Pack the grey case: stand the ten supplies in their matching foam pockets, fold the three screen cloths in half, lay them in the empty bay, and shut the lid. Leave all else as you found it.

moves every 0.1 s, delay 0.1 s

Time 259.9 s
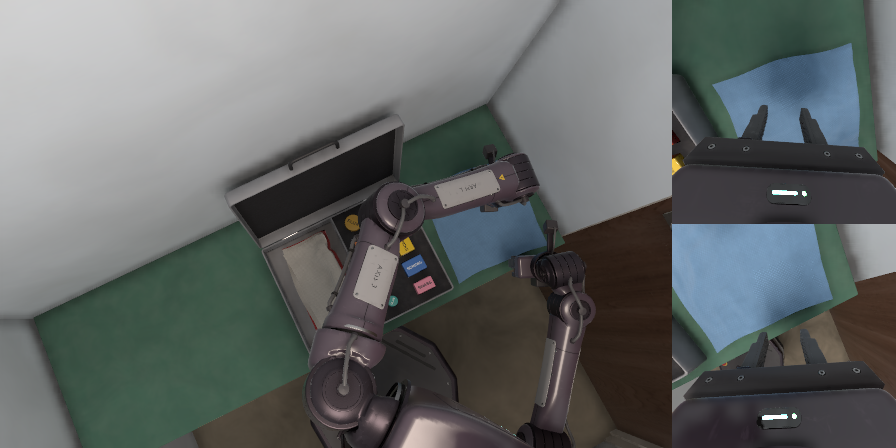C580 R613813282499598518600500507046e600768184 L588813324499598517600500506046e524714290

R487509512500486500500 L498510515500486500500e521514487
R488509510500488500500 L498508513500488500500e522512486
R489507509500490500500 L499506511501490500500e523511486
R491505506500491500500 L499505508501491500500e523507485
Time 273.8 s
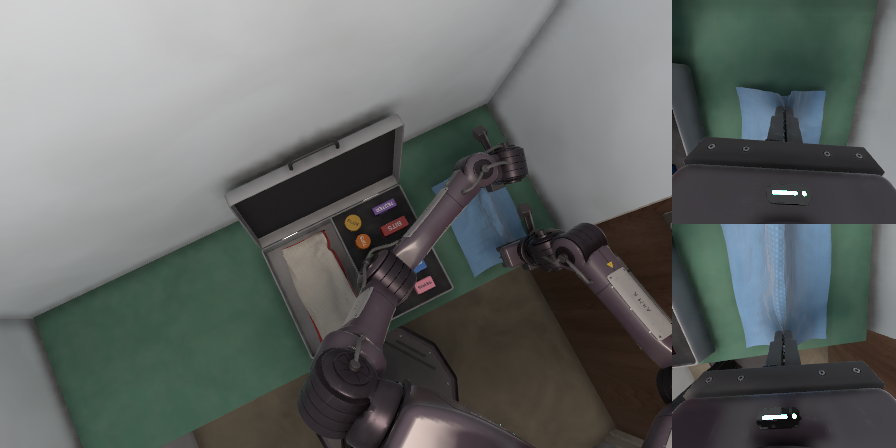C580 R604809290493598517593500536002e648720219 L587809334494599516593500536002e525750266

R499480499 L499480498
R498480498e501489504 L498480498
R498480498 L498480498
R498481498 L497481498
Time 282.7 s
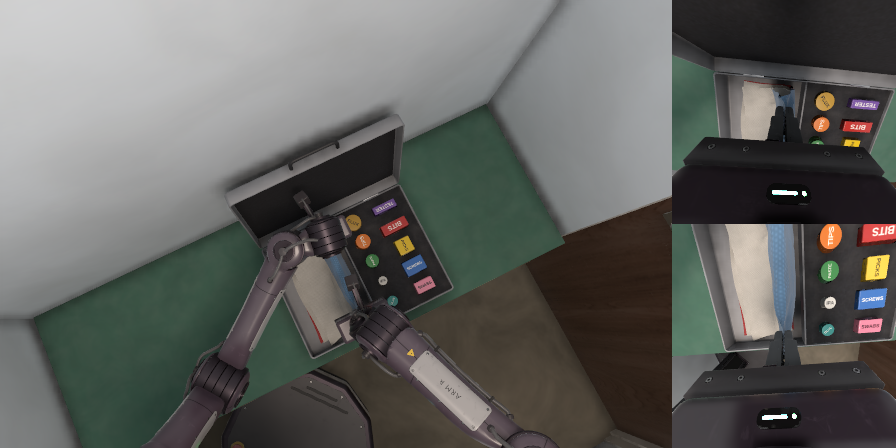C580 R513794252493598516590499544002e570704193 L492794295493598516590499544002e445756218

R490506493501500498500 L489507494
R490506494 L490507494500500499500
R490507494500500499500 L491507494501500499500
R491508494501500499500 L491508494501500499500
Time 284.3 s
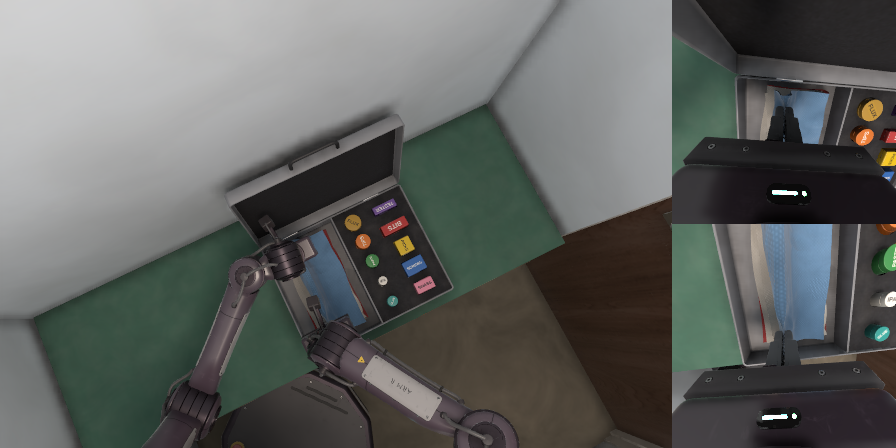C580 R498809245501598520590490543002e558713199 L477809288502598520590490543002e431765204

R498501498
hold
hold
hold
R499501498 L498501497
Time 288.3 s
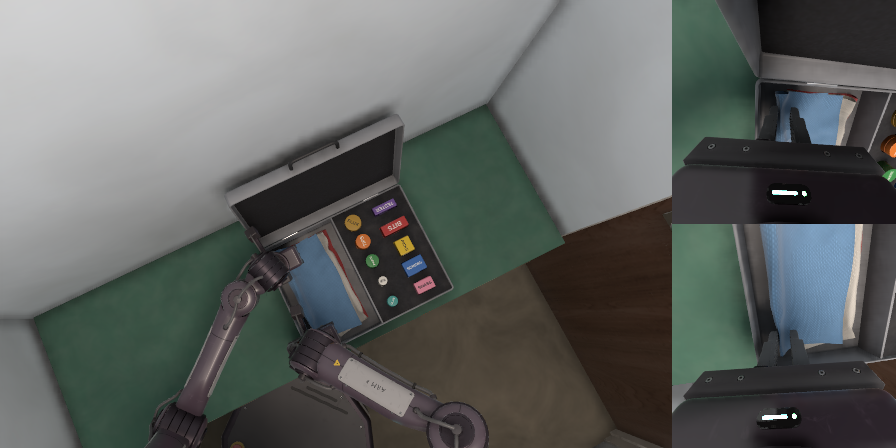C580 R490819241505598522589486543017e549719201 L470819284505598521589486543017e424769194

R500496498 L500495498
R499492498 L499493498
R499489498 L498490499
R499487498 L499486498
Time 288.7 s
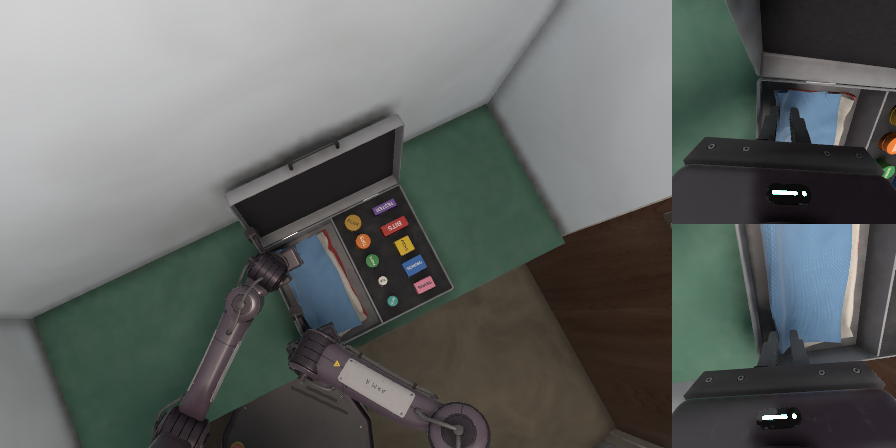C580 R490817241505597522589486543017e549718201 L469817284505598521589486543017e425769192

R499484498 L499483498
R499480498 L499480498
R499476498 L499475498
R500472498e503484503 L499471498
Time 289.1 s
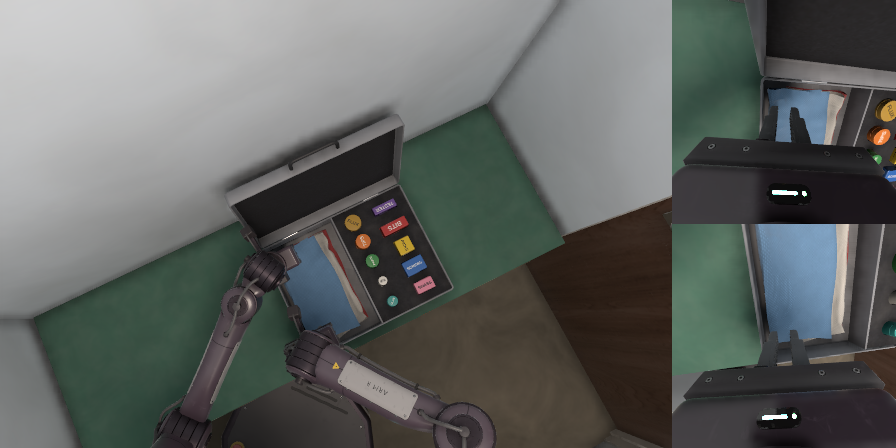C580 R490809241505597522589486543017e550715201 L468809283505598521589486543017e426769191

R500468498e502474505 L500468499
R500467499e501466506 L501468499
R500470499e500466505 L500469499
R500478498e499476503 L500477499
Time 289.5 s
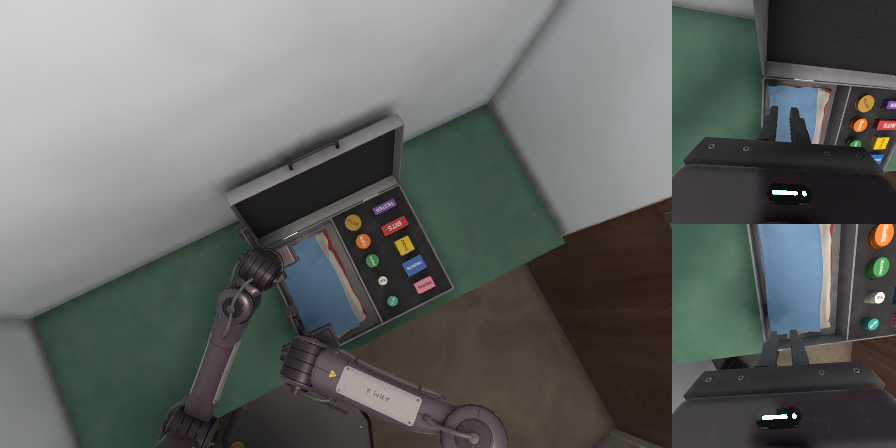C580 R489795241505597522589486543017e551704203 L468795283505598521589486543017e429768193

R500490498e500491501 L501489498e505499504
L501497499
hold
hold
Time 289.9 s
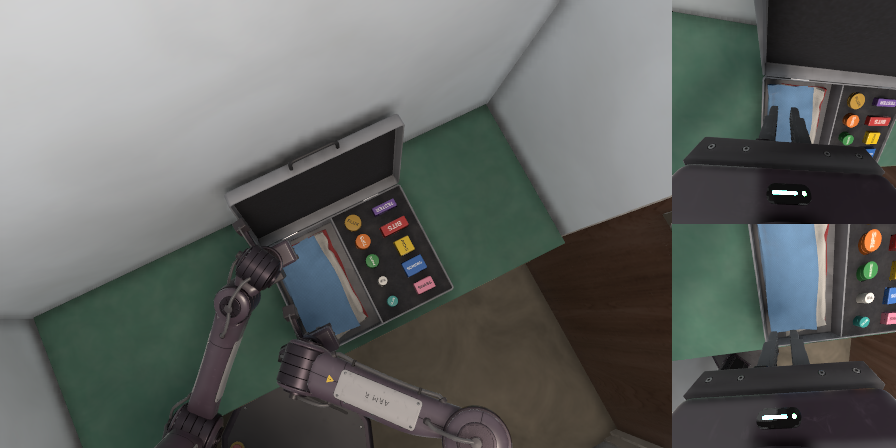C580 R489791241505598522589486543017e551698204 L468791283505598521589486543017e432768194

R500499499
R501498499500499500500 L500499498
R503494503502497499500 L497499497
R505489508505494498500 L493499495500500500505
R508483513507491497500 L490499493500501501500
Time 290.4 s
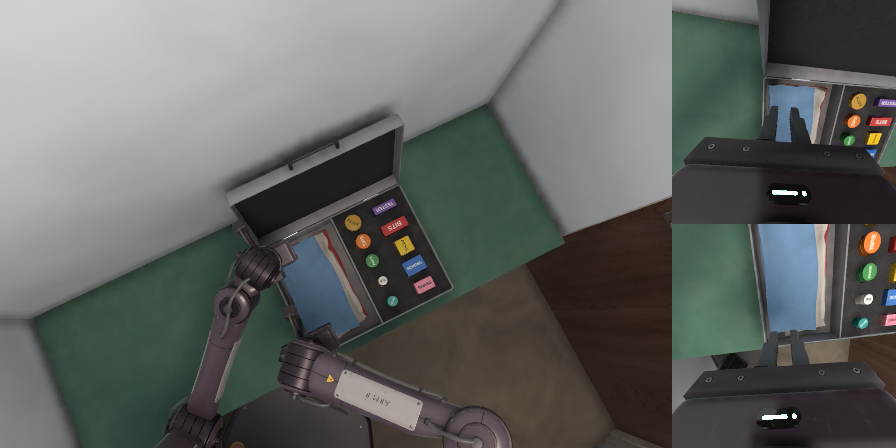C580 R490790241505597523588485544017e551697204 L468791283505598521589486543017e431768193

R510480516508490496500 L487499492499501502507
R511478517508489496500 L486499492
R511478517508488495500 L487500492500501501503
R511478518509488495500 L487500492500501501500
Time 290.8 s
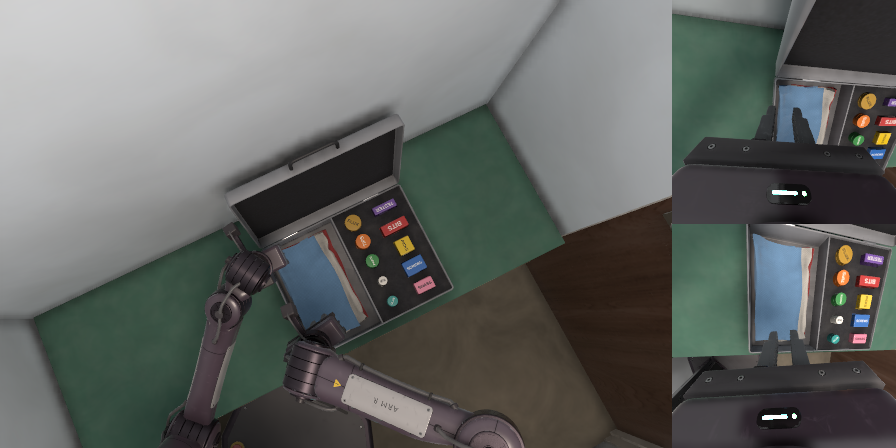C580 R493782248506594534580475555017e554691203 L462791281503598520590488542024e430769190

R510478517509488496500 L487499492499501501503
R510478517509489496500e511484493 L486499492499501502500
R510478517509489496500e511483492 L486499492500501502503
R510477517509489496500 L486499492500501501500
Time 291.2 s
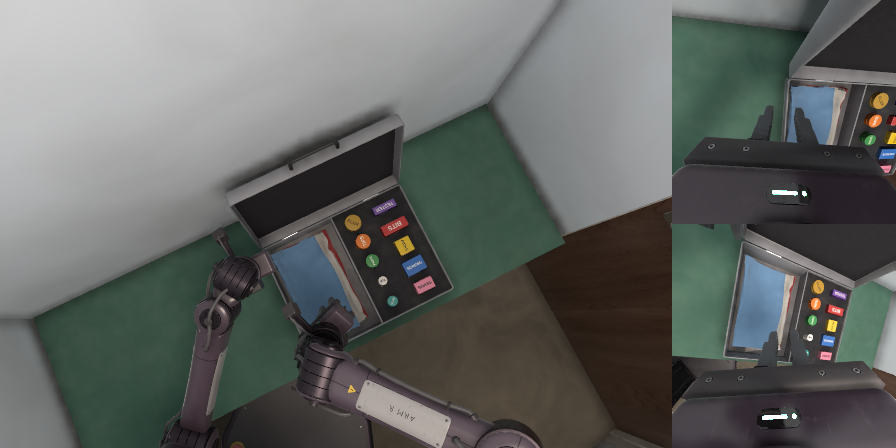C580 R498773257505588547566462564017e559684200 L456791278502598519591490541030e429770187

R509477517508488496500 L487499492499501501503
R509477517508488495500 L487499492499501502500
R510478517509489495500 L487500493500501502503
R508478517509489496500 L487500493500501502500
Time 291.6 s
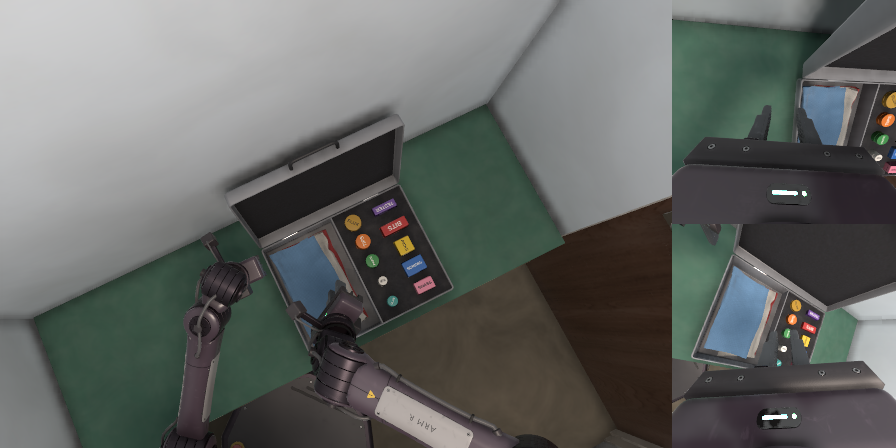C580 R502763265501581559551449569017e564678196 L450791275500598519592492539036e428770183

R506479518509488496500 L487499493
R504480520509488496500e509492491 L487500492499501501500
R502481522509489496500e505493494 L488501493499501501500
R499482525509489496500e502496497 L489500494
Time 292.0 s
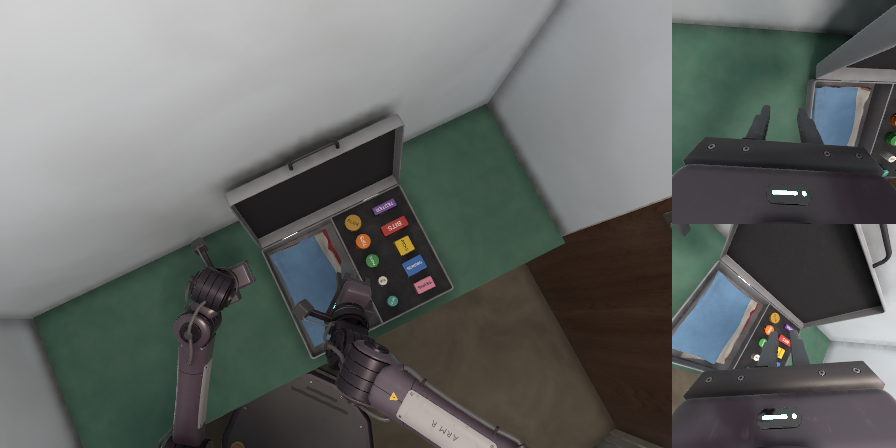C580 R505754274495572569535437569017e569674192 L444792272499598518592494538039e427770180

R495484527509488496500e500497499 L490501494500501501500
R493485528509488496500 L490501493
R492485528509488496500 L490501494500501501500
R492486528508488495500 L490501494
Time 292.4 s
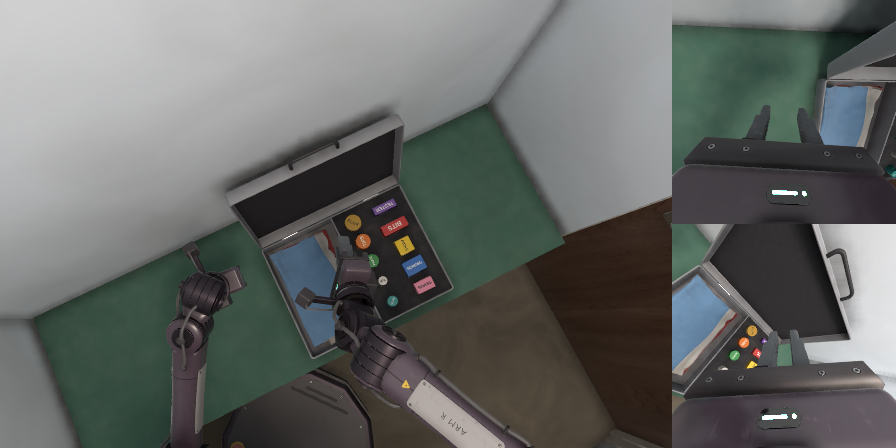C580 R504747286487563576518426565017e569672191 L439792270498598518593496537039e427770177

R492486529508489495500 L490501494499500502500
R492486528509489496500 L490501494
R491486528509488496500 L490501495500501501500
R492486528509488496500e488503508 L491501494
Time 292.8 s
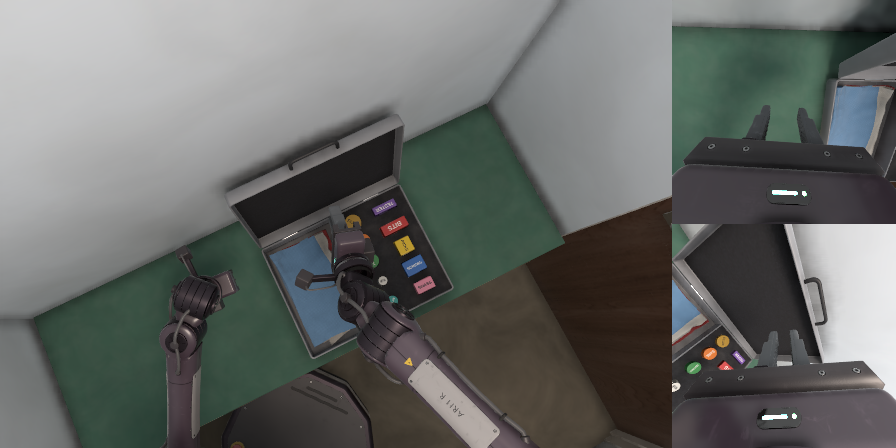C580 R500741300477555580502418557017e566673194 L435793268496599517593498536039e426770174

R492486526509488496500e487504509 L491501494500501501500
R493487523508490497500e488505508 L492501495
R494489520507491497500e488506508 L493501495
R495491516505493497500e490508507 L495501496500500501500
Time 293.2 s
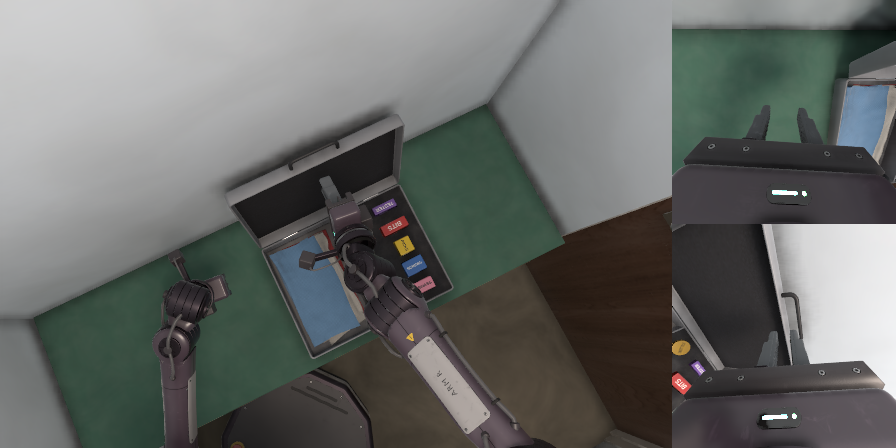C580 R496736312466546582487411545017e561675197 L431794266495598517594499535039e426770172

R497493511504495498500e492507506 L496500497
R499496504
hold
R501499498 L501499498
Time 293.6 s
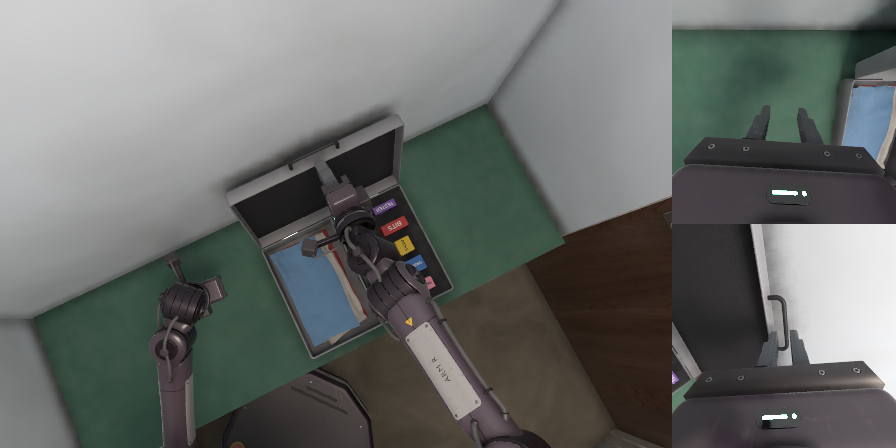C580 R495733318461543581481410538017e558676199 L429794265494598517594500535039e426770171

hold
R500499499
R499500501
R498502504
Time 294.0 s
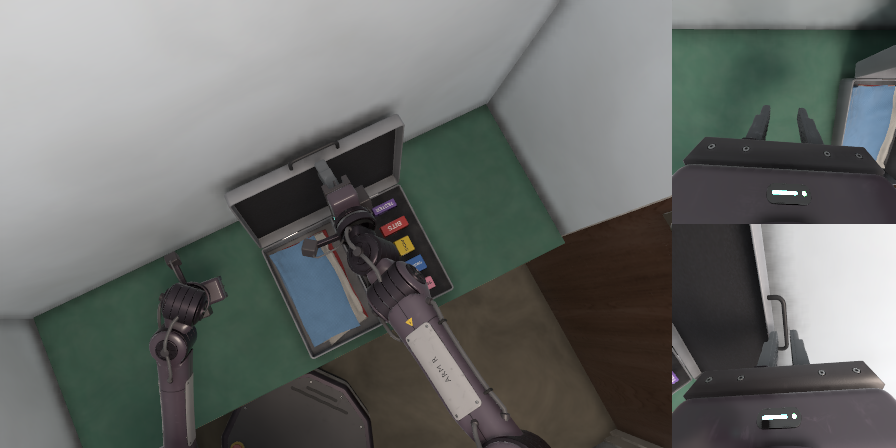C580 R495733318461543582481410538017e557676199 L429794265494598517594500535039e426770171

R496503506
R496503508500500501500
R496503509
R496504509
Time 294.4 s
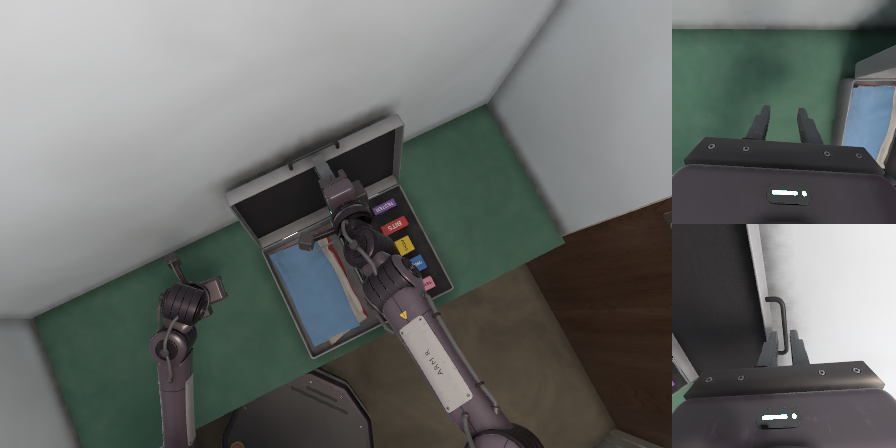C580 R493734322461543581482410538017e554679201 L429794265494598517594500535039e426770171

R495503509
R495504508
R496504507
R497503506
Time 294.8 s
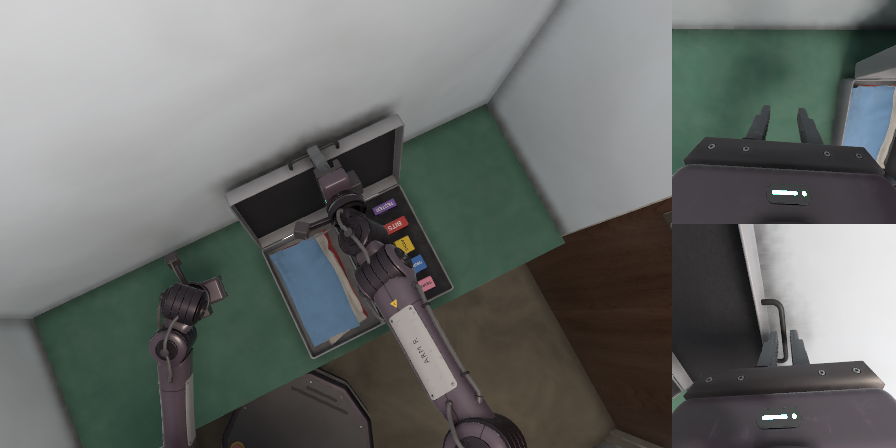C580 R491737326460543581482410538017e549683204 L429794265494598517594500535039e426770171

R498502504
R499501503
hold
hold
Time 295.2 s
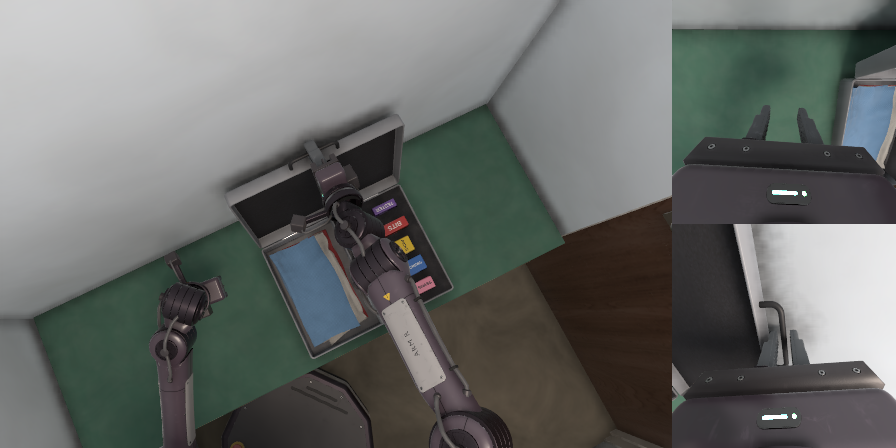C580 R489738329460543581482409538017e546686205 L429794265494598517594500535039e426770171

hold
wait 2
R501498497
hold
hold
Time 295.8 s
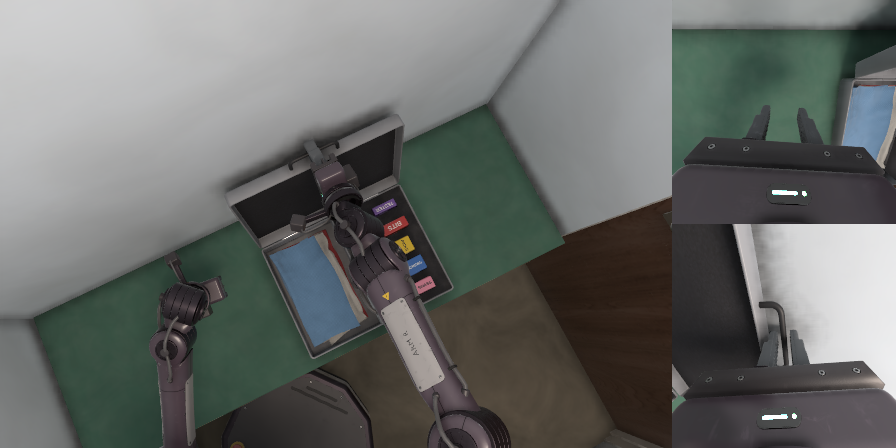C580 R489738329460543581482409538017e546686205 L429794265494598517594500535039e426770171

hold
R501499498501500500496
hold
hold
hold
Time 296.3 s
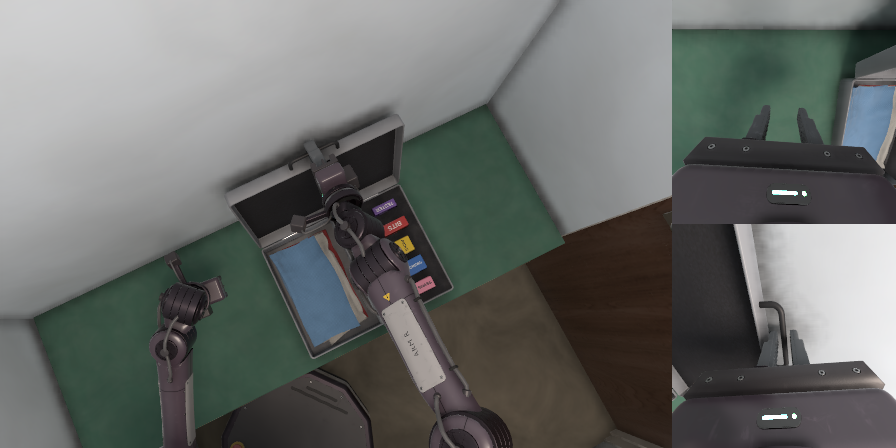C580 R489738329460542582482409538017e546686205 L429794265494598517594500535039e426770171

R501499498500500500497
R501499498500500500497
R501499498500500500497
hold
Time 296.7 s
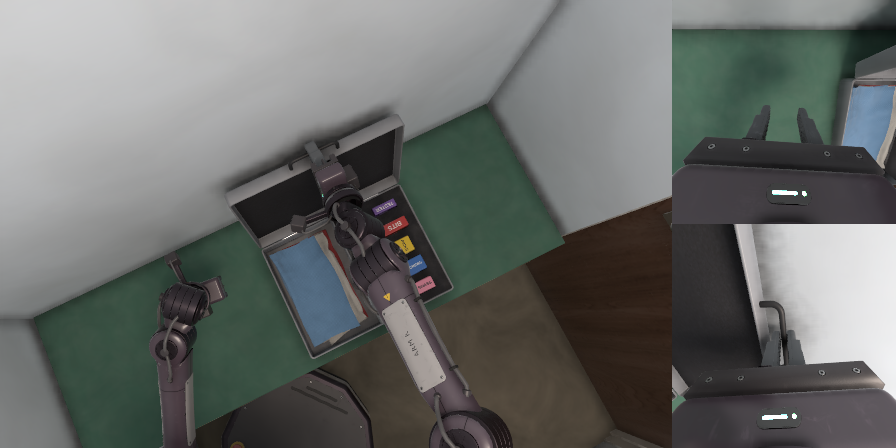C580 R490738329460542582482409538010e546686205 L429794265494598517594500535039e426770171

hold
hold
R500498498500500500497
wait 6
R500497497
R501496495
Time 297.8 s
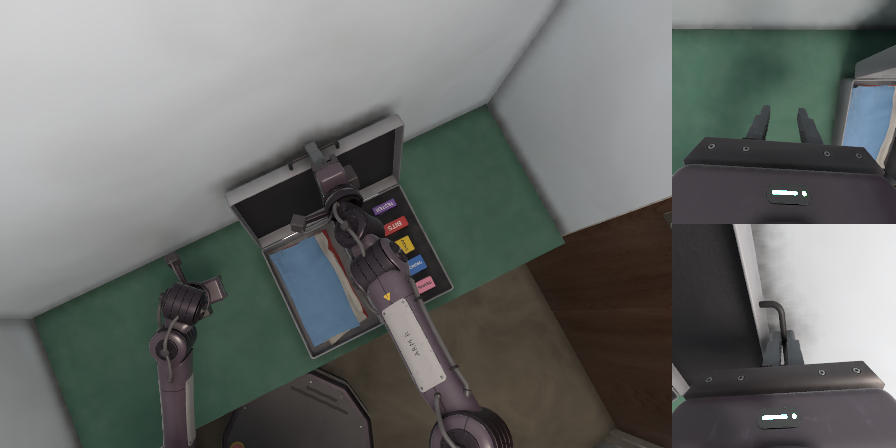C580 R490738329461542582482409539008e546686205 L429794265494598517594500535039e426770171

R502496493
R503495490
R504495488
R505495486
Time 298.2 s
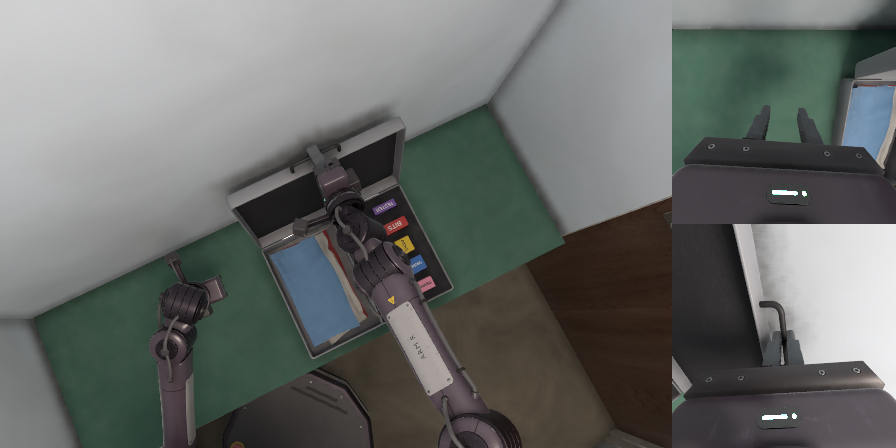C580 R491738327461542582483409539008e549684204 L429794265494598517594500535039e426770171

R506495484
R507495482e513490493
R508494479e514488492
R509495478
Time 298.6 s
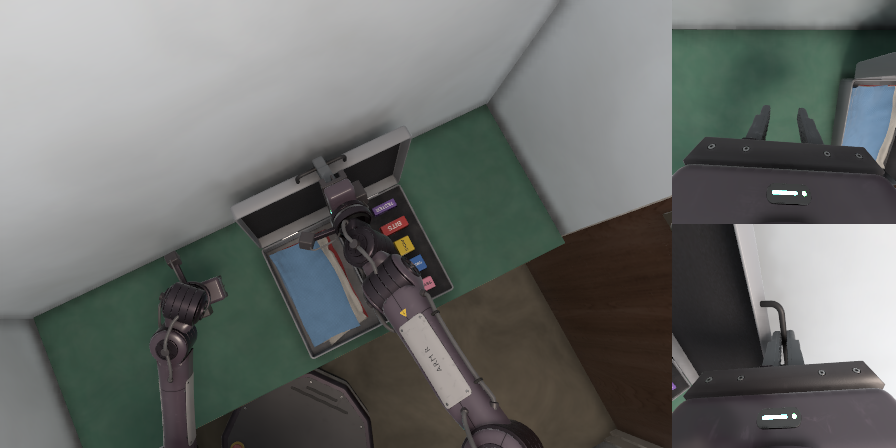C580 R494737320461542582483409539008e555680201 L429794265494598517594500535039e426769171

R510496476
R510496475
R511498474
R511499473
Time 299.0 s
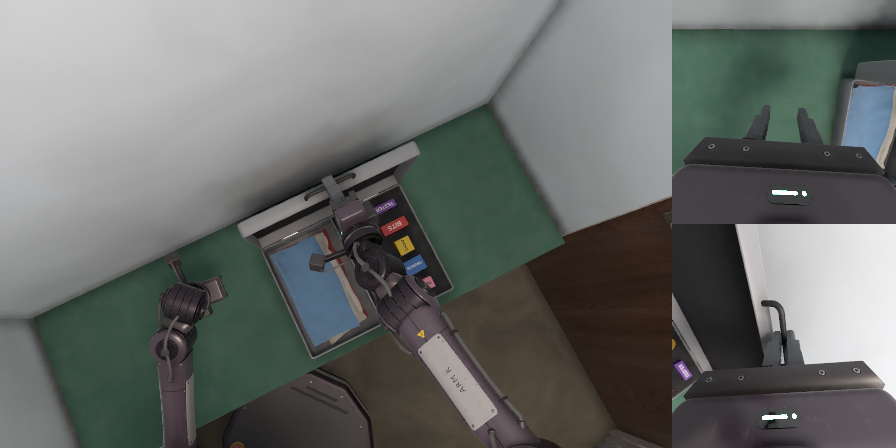C580 R498736311461542582482409538008e563676196 L429794265494598517594500535039e426769170

R512500472e517494487
R512501473e515494487
R511502474e515497487
R510503476e514499488
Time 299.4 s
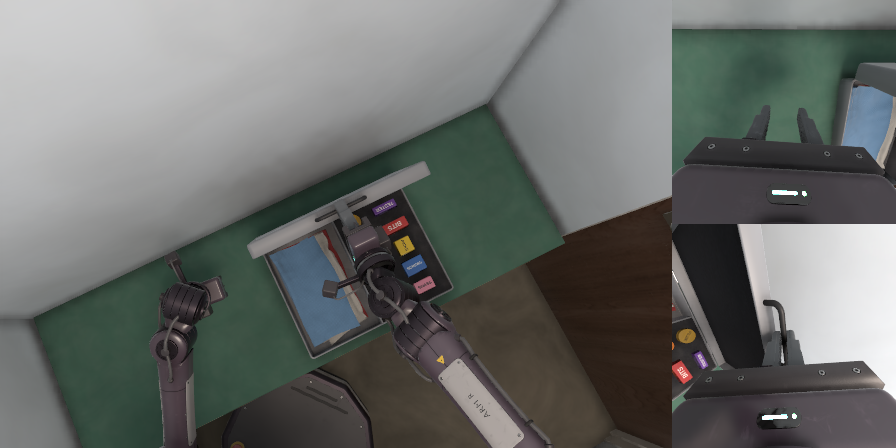C580 R504737300461542582482409538008e572673189 L429794265494598517594500535039e426769171

R509503478
R508503481e513505490
R506502485e512509492
R504501489e509509494
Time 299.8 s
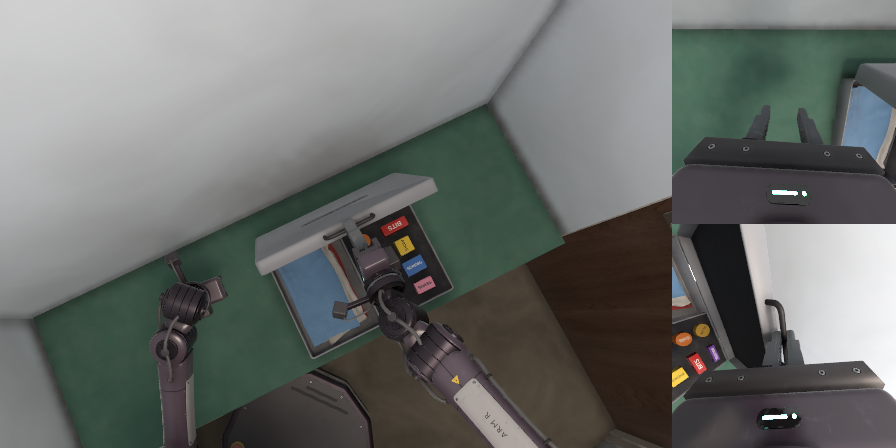C580 R507739292461542582482409538008e578673184 L429794265494598517594500535039e426769171

R502500493
hold
hold
hold
R501500495
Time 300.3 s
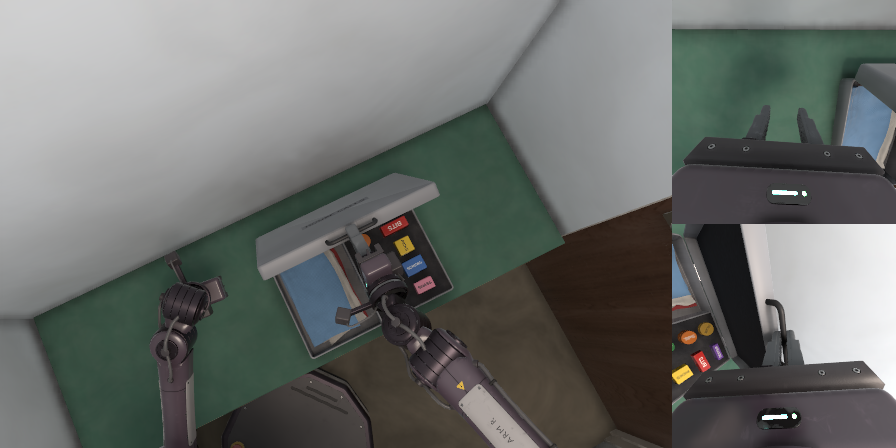C580 R508740290461542582482409538008e581676182 L429794265494598517594500535039e426770171

R503502492
R505504488
R506505485
R508507482e511508490
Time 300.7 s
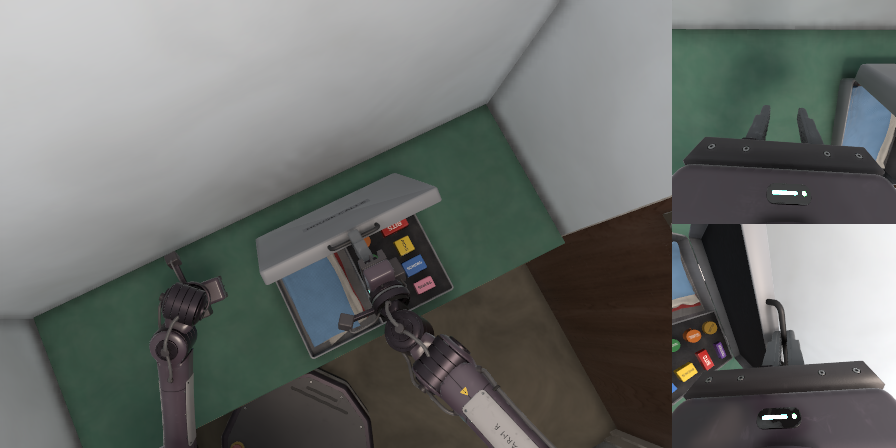C580 R510741287460542582483409538008e582676180 L429794265494598517594500535039e426770171

R509509479e515514486
R510512477
R510513476
R510515476e514516483
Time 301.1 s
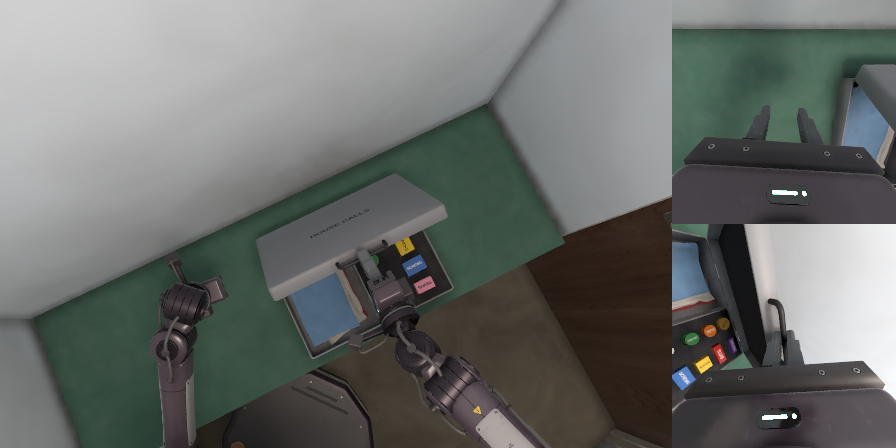C580 R514746278461542582482409538008e588680174 L429794265494598517594500535039e426770171

R510516476e514520481
R510518476e512518482
R510519477e511521481
R510520478
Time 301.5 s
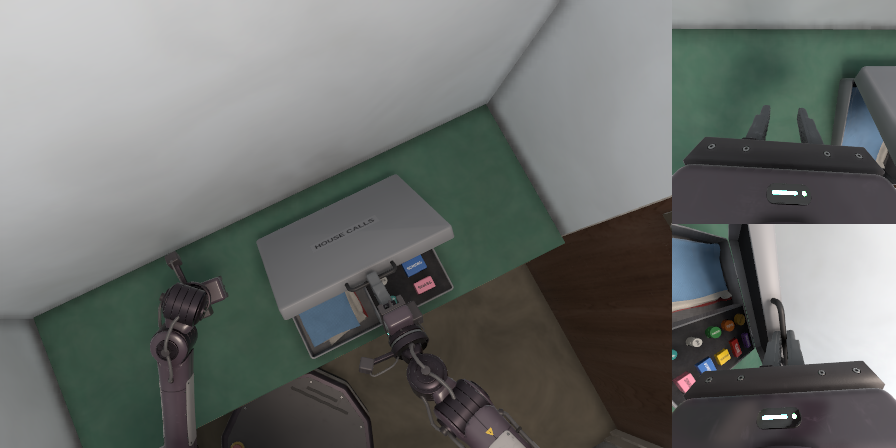C580 R519754268461542582482409538008e595688165 L429794265494598517594500535039e426770171

R509522479e508520483
R508522481e506521483
R509524480e504518486
R508524482e503516487
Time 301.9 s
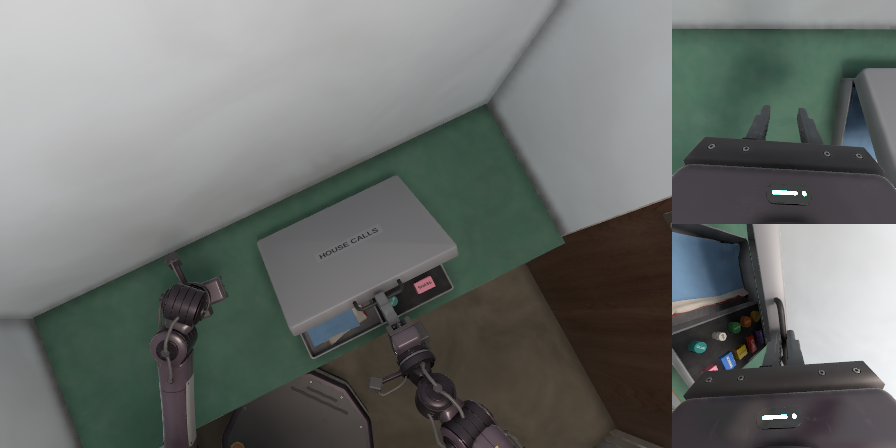C580 R523763259460542582482409538008e598697156 L429794265494598517594500535039e426770171

R507525483e502518487
R507526484
R506526485
R506526487e499517492
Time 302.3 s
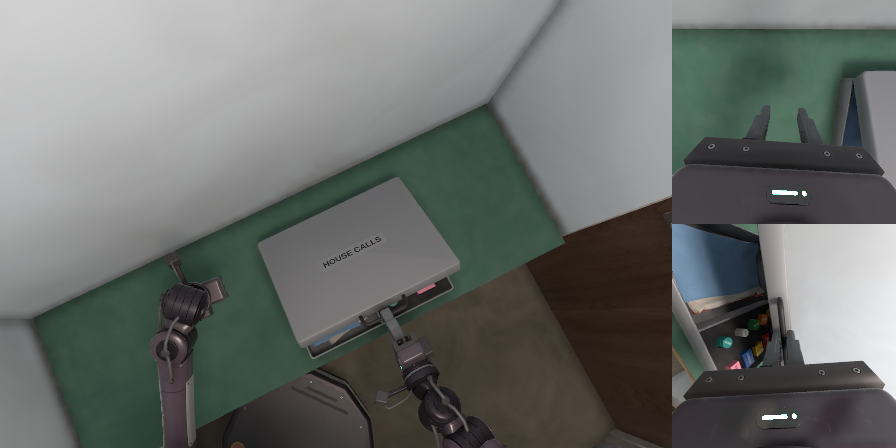C580 R527775251460542582482409538008e599704150 L429794265494598517594500535039e426769171

R505525488e499517492
R505525489
R504525490
R504524491
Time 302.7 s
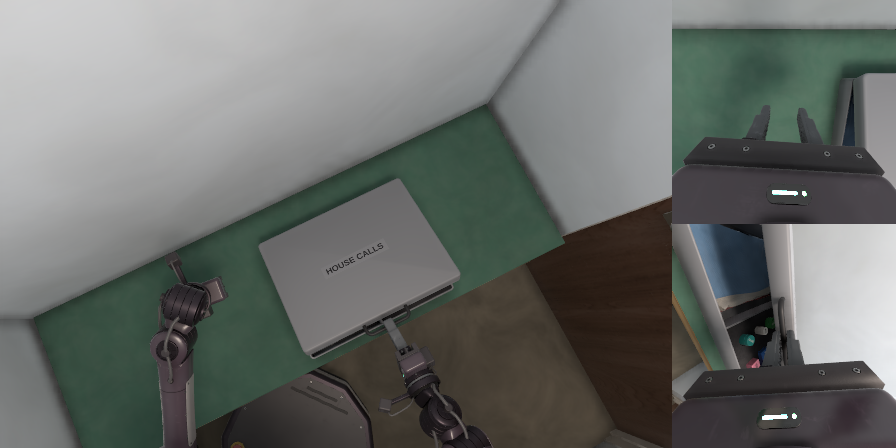C580 R529786246460542582482409538008e599711147 L429794265494598517594500535039e426770171

R503523492
R502521493
R502520494
R502518495
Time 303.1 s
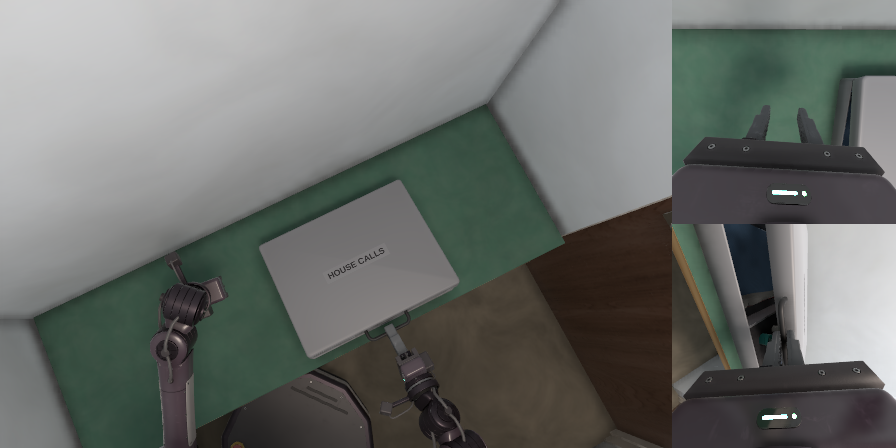C580 R531797243460542582482409538008e598716147 L429794265494598517594500535039e426770171

R501515496
R501511497
R500508497
R500506498
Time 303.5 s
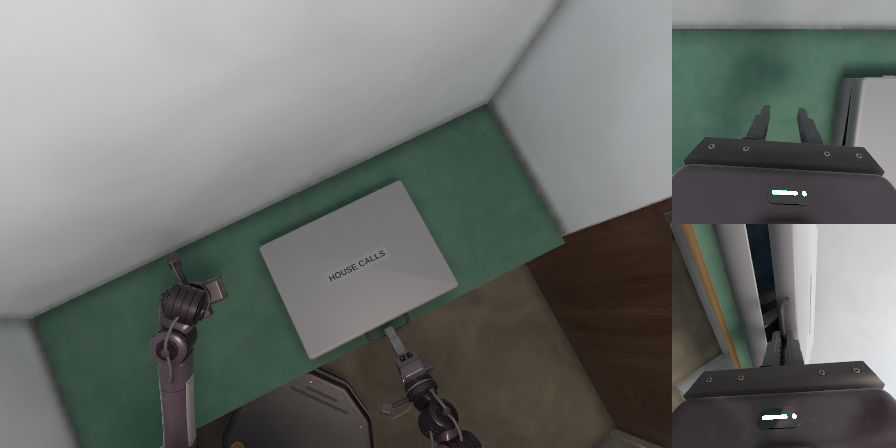C580 R531803242460542582482409538008e596720148 L429794265494598517594500535039e426770171

R500503498
hold
hold
R500501499
R500503499
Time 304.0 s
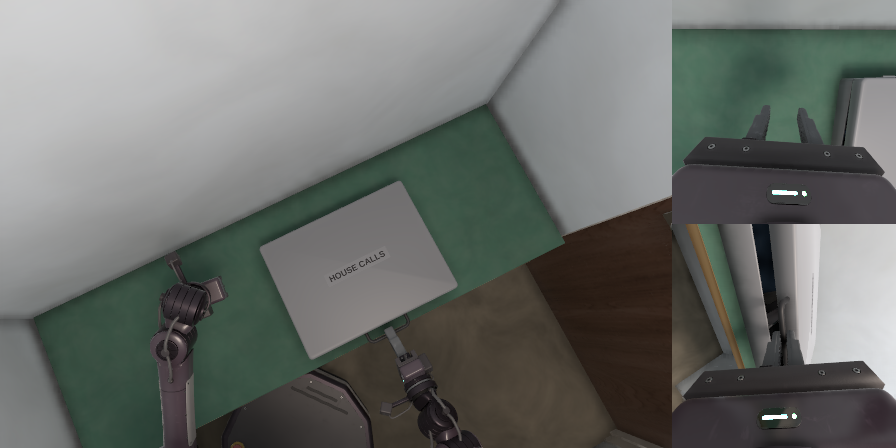C580 R531805242460542582482409538008e596721149 L429794265494598517594500535039e426770171

R500504499e498501505
R500505499e498501505
R500505499
R500505499
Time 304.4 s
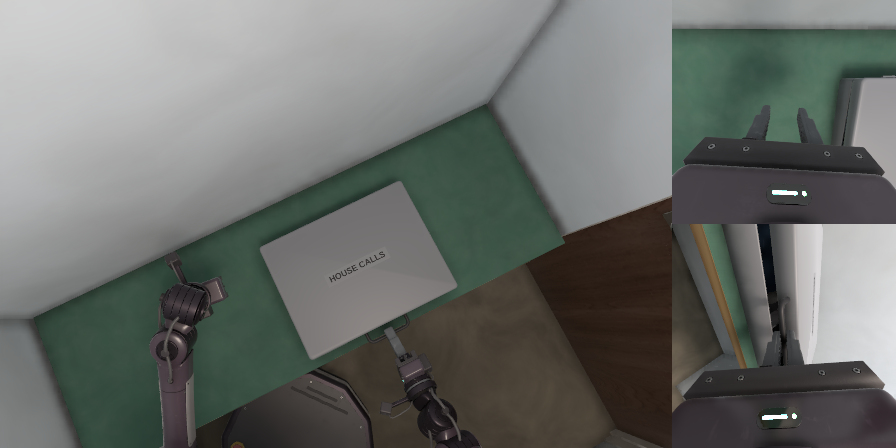C580 R531807242460542582482409538008e595722150 L429794265494598517594500535039e426769171

R500505499
R500506499
R500507499
R500508499
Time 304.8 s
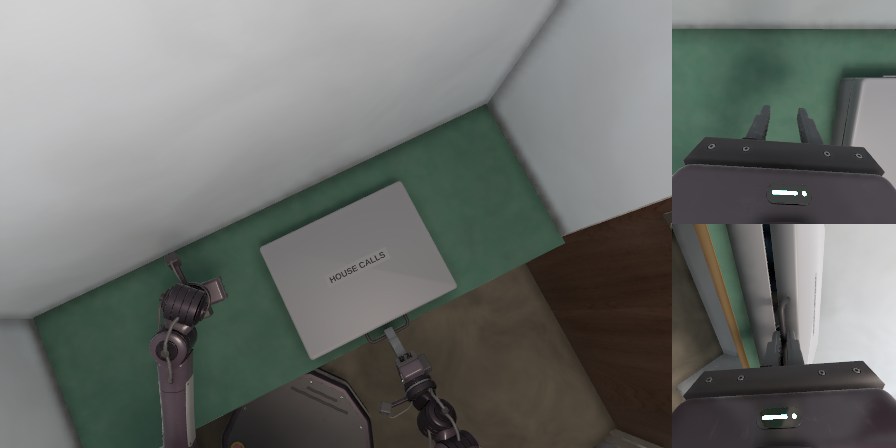C580 R531808242460541582482409537008e594723150 L429794265494598517594500535039e426769171

R500499500499500500500
hold
hold
hold
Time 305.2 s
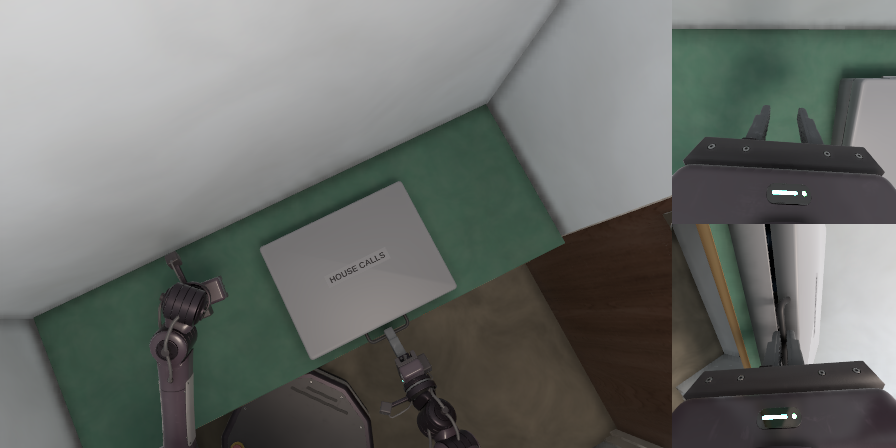C580 R531809242460542582482409538008e594723150 L429794265494598517594500535039e426769171

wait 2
R500498499
R500499499
R500500499
R500501499499501500500
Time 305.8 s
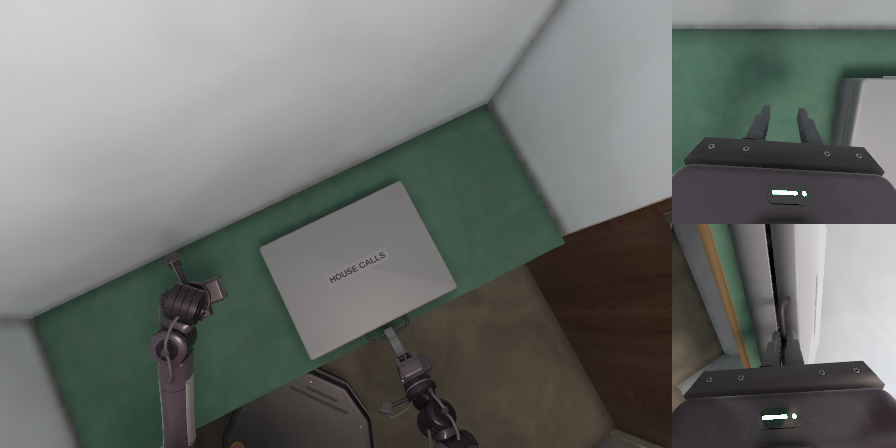C580 R531809242460542582482409538008e594723150 L429794265494598517594500535039e426769171

R500502499
R500503499
R500504499500500500500
R500505499
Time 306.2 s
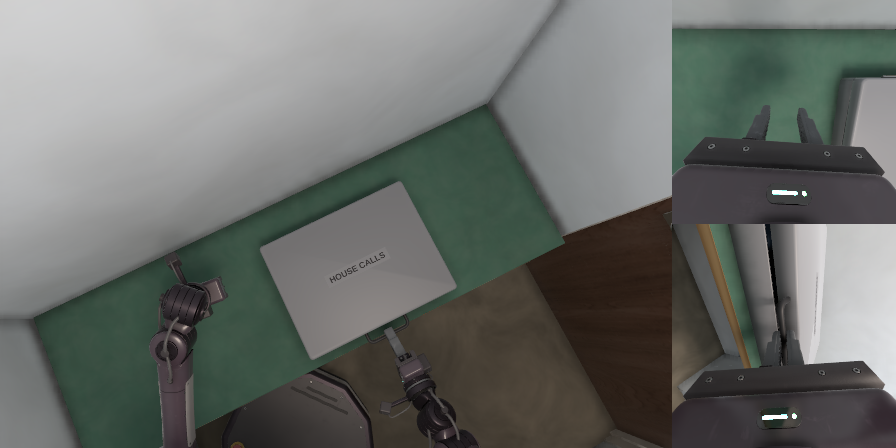C580 R531809242460542582482409538008e594723150 L429794265494598517594500535039e426769171

hold
hold
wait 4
R500505499
hold
